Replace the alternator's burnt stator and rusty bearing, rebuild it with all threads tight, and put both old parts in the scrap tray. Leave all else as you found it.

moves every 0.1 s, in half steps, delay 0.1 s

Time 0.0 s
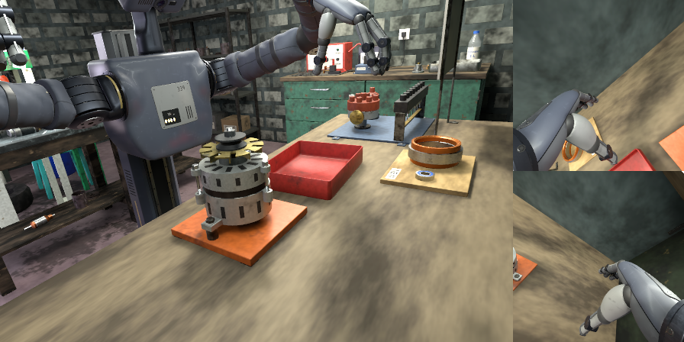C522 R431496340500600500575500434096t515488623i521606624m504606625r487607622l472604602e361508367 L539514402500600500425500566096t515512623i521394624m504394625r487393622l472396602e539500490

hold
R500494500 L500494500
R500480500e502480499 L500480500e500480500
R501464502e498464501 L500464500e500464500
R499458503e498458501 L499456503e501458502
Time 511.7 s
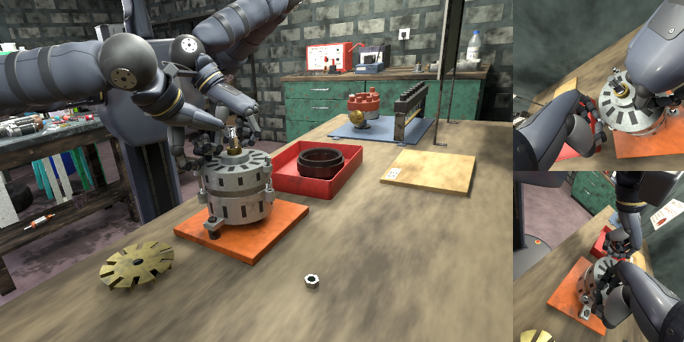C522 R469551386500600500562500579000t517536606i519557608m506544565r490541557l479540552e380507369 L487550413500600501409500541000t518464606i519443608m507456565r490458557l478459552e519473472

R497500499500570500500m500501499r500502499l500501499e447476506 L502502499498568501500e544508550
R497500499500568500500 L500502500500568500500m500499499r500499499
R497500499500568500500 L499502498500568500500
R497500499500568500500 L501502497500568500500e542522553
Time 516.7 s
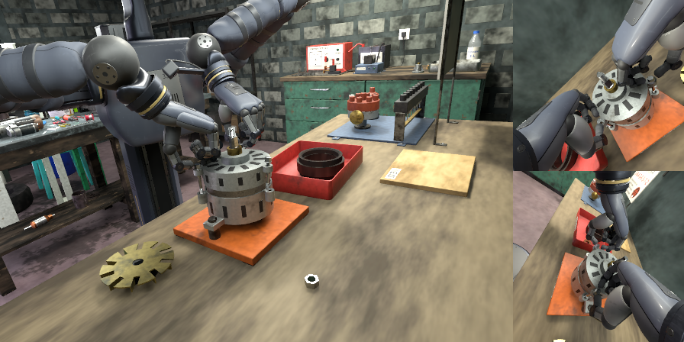C522 R468550386500600500578500562006t518532606i518562608m507544574r490541566l478539560e371504370 L487550413500600500421499561006t518468606i518438608m506456574r490459566l479461560e525472480

R503500503500394500500e594512500 L496502501500396500500e434500435
R501500504500412500500 L496502501502412499500
R501500502498432501500 L498500501502432499500
R501502502498444501500 L498502501500444500500
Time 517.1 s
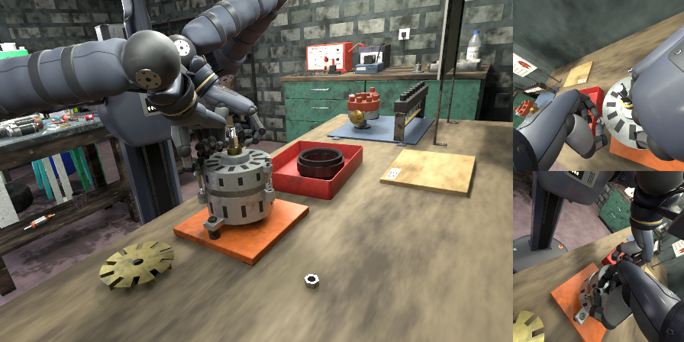C522 R469550386500600501520499598006t518532606i518562608m507544574r490541566l478539560e389508370 L487550413500600500400500495006t518468606i518438608m506456574r490459566l479461560e512471467

R501502502498448501500 L498502501500450500500
R501500502500466500500e532492507 L498502501501468502500
L500500500501488502500
L501498502500498500500
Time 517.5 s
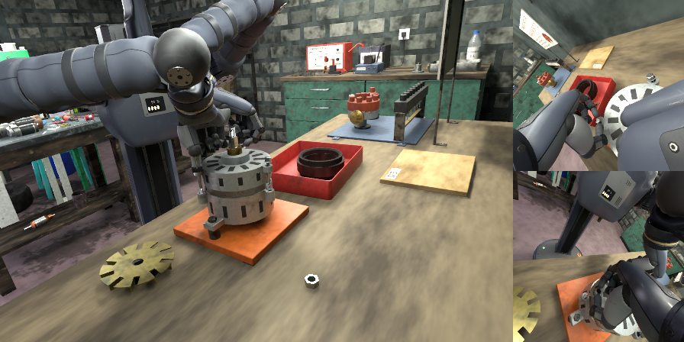C522 R469551386500600501489499599006t518532606i518562608m507544574r490541566l478539560e399508372 L487551413499600500406500466006t518468606i518438608m506456574r490459566l479461560e509474462

hold
Rt500503501i501496500 L500500500t500497500i500503500
Rt500504501i501494500 Lt500495500i500505500
Rt500504500
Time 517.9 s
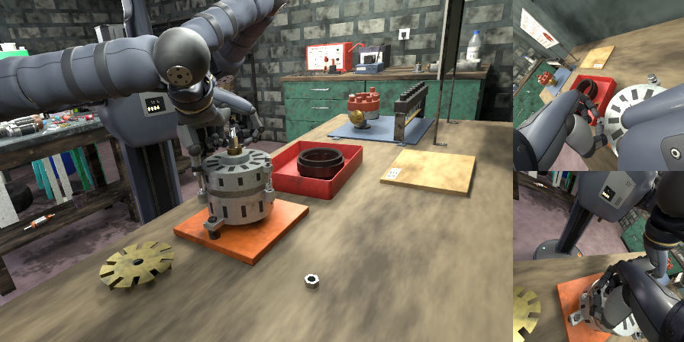C522 R469551386500600500489500599004t518534606i518560608m507544574r490541566l478539560e399508372 L487551413500600500406500465003t518466606i518439608m506456574r490459566l479461560e509474462

Ri500499500 Lt500501500i500505500
Rt500500498i500496497 Lt500500499i500503499
Rt501508494i502489493m500500497r500500498l501500498 Lt501492495i502509494m500500498r500500498l500500498
Rt502515491i504483489r500500497 Lt502484491i503515490m500500497r500500497l500500497
Rt502517490i504482488m500500497r500500497l501500497 Lt502482490i503516489m500500497
R499500498500504500500i504481488m500500497r500500497 L499500498500504500500t502482489i503518488m500500497r500500497l501500497
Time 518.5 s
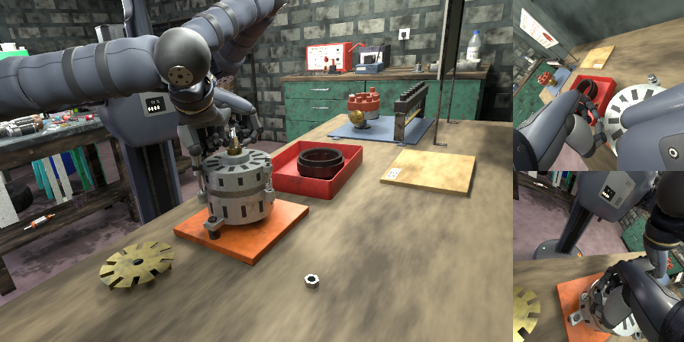C522 R469551386500600500489500599000t517536605i518557608m507544572r490541564l479539558e399508372 L487551413500600500406500465000t518465605i519443607m506456572r490459564l479461558e509475462

R499500498500526500500t502517490i504482488m500500497r500500497l501500498 L499500498500526500500t502481489i503518488m500500497r500500497e505488509
R499500496500552500500t502513493i503485491m500500497r500500497l500500498 L502500499500554500500m500500497l501499498
R499502496500566500500t503515491i504483489m500500497r500500497l500500498 L502500499500568500500t501483489i503518488m500500497r499500497l500500498
R501502496500570500500t504517489i504481487m500500497l500500498 L502502499500568500500t500486492i503515491m500500497l500500498
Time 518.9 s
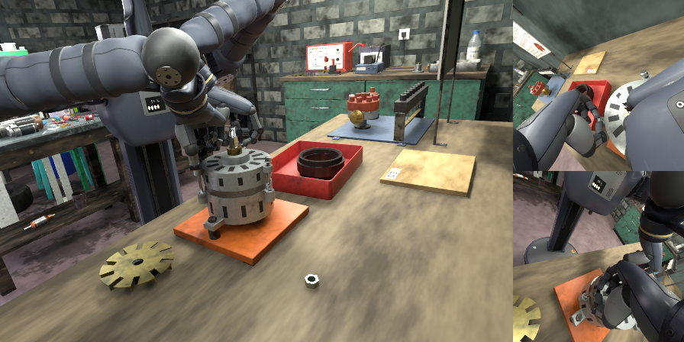C522 R469550386500600500509500600000t516536606i519557608m507544568r490540560l479540555e394507370 L487550413500600500401500485000t519464606i518442608m506456568r491459561l480461555e510472464

R499502496500570500500t505518489m500500497r500501497l500501498 L501502497500568500500t500489494i503513492m500500497r500499497l500500498e532492535
R497502497500570500500m500500497l500501498 L501502497500570500500t500487492i503515490m500500497l500499498
R497502497502570499500e437484502 L501502497501570502500t500485491i504516489m500499498r500499498
R497502497502570499500m500501498r499501499l500501499 L501502497501568502500t500483490i504518487m500499498r499499498l500499499
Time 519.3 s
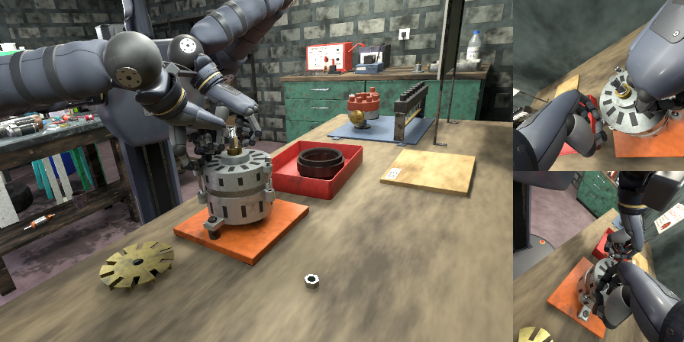C522 R469550386500600499557501582000t514536606i519556608m507544565r490541557l479540552e380507369 L487550413500600500407500536000t519463606i518443608m506456564r490459558l479460552e518471472

R496502499500570500500 L501502497500568500500t500485491i504516489l500499499e545508548
R496502499500570500500 L501502497500568500500t500483490i504518488r500499499
R496502499500570500500 L501502496500570500500t500483489i504519486
R494502502500570500500 L499502496500570500500r500499500l500499500e544524552
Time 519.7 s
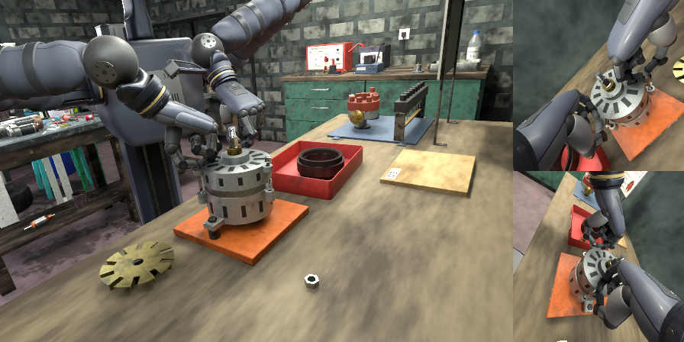C522 R469550385500600500591500542000t513536606i519556608m507545563r490542556l478541551e369502370 L488550413500600501437500578000t520463606i518443608m506455562r490458556l478459551e528473483

R494502502500568500500t508518488r500501499 L499502496500568500500
R493502505502568499500 L499502496501568502500e533524545
R494502506502570499500 L497502499501570502500
R495502508500570500500e521468505 L497502499499570503500
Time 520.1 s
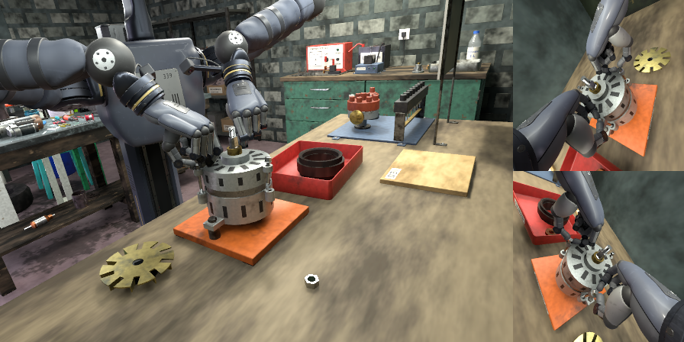C522 R469550384500600500600500491000t513537606i519554607m507545563r490542556l478541551e365496372 L488550412500600501484499599000t521464606i519443608m506455562r490457556l478458551e536478494

R495502510498570501500t507516489 L497502499499570503500
R497500514500568500500t506515490i504483488 L500502500500570500500
R497500516500568500500t506513492i504482489 L500502500500568500500
R497500516501568502500e566472506 L498502501501568502500
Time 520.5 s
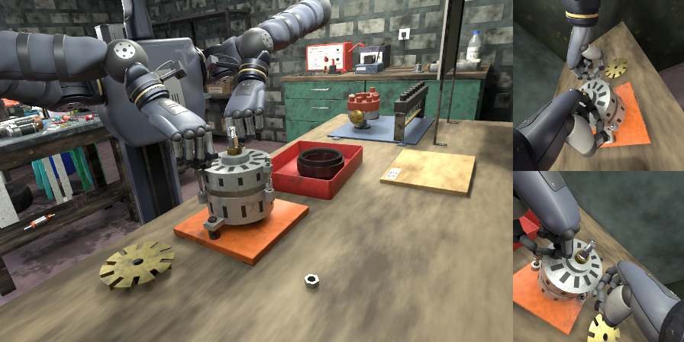C522 R468551384501600500582500442000t514543603i519553606m507545563r490543556l478541551e371491373 L488550412500600500537500593000t520464606i519444608m506455562r490457556l478458551e541485499

R497500516501568502500t507514491e569470509 L498504501501570502500
R499502515498566501500t507515490i504482488e572476510 L498504501501568502500
R502502516498542501500t507515490 L499504503501544502500
L499504504t495481489
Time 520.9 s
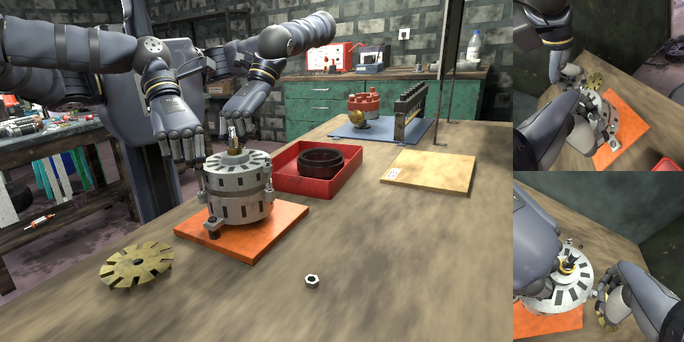C522 R467550384501600500542500409000t513543604i519551607m507545563r490543556l478541551e384486374 L487550411500600500577500563000t523465606i519444608m506455562r490457556l478458551e544497495

Rt507515489 L499504504503504501500
Ri504481487
Rt507515489
Lt498485491i503515489
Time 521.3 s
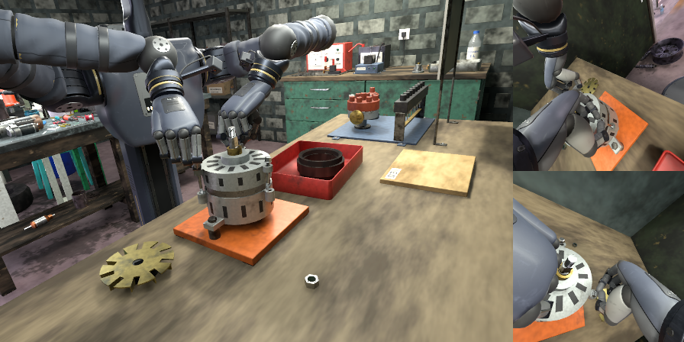C522 R467550384501600500536500407000t513544605i519552607m507545563r490543556l478541551e386485374 L487550411500600500582500557000t522465606i519444608m506455562r490457556l478458551e544498494

Rt507510493i503487491m500499502r500500502l500500501 Lt498494497i501506496
Rt505499498i500499497m500499506r500499503l500500503 Lt500501500i500499500
Rt504489502i499509500m500499509r500498508l500499505 Lt500502500i500498500
Rt504487504i498510501m500500506r500499505 Lt500504501i500496501
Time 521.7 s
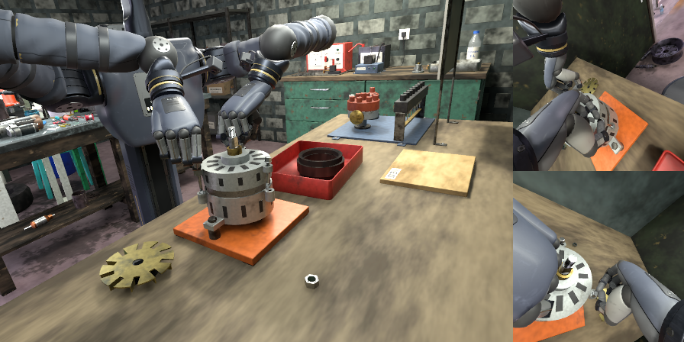C522 R467550384501600500536500407000t513544604i519553606m507544567r490542558l478541553e386485374 L487550411500600500582500557001t522465606i519443608m506455562r490457556l478458551e544498494

Rt506486505i499508502 Lt500504500
Rt508488503m499500502r500500502l500500502 Lt499502500i499496500m500500501r500500501l500500501
Rt503497499 Lt497500500m500501506r500503503l501502503
Rt500502499m500500502r500500502 Lr500503503
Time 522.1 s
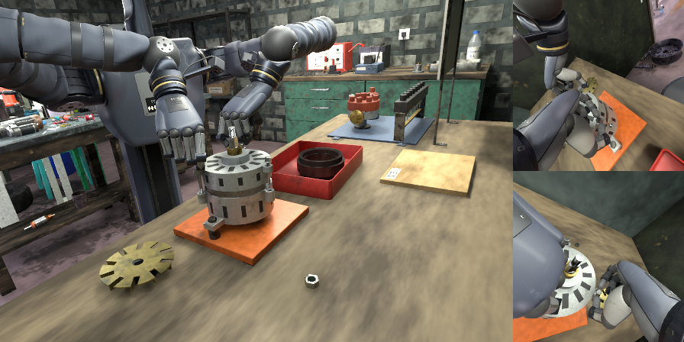C522 R468550386500600500537500407009t519529607i518562608m506544572r490541564l478540557e387485375 L488551412499600500582500558007t522469606i518438608m506455563r490457557l478458552e544499494

R497500497500502500500m500500502r500500502l501500501 Lr500502503l501502502
Rt499502500 Lt499500500m500500504l500501504
R501500502l501499501 Lt499500500m500500505r500500502
Lt499500500m500501503r500500502l500500504
